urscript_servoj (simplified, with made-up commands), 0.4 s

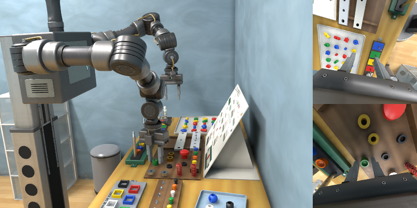R joints 92 13 -126 102 -55 -5 -73, 469 -131 23, 0 0 -100, 94 -34 0, 36. L joints 114 35 -125 112 -64 10 -107, 493 278 182, 0 0 -100, -100 0 0, 54. Torso joints 729. Base. Camera 687 -1191 502, -18 96 -23, 98 17 -6
right: servoj([1.6095, 0.2272, -2.1972, 1.7826, -0.9533, -0.0891, -1.2769])
right: rq_move(172)
left: servoj([1.9851, 0.6186, -2.1836, 1.9576, -1.1143, 0.1771, -1.8678])
left: rq_move(131)
set_torso([0.729])
set_base([0.000, 0.000, 0.0000])

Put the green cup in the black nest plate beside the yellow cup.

right: servoj([1.6096, 0.2269, -2.1966, 1.7832, -0.9539, -0.0892, -1.2759])
right: rq_move(255)
set_base([0.000, 0.000, -0.0004])
